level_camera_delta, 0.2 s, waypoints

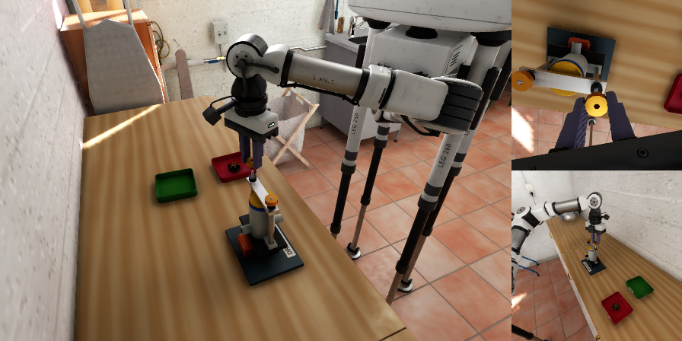R -18 393 569, 0 100 0, -72 0 69, 24. Base. Camera 1561, -1 60 80, 100 2 0

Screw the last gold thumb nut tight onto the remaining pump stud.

R500504499500498500476 B500500500
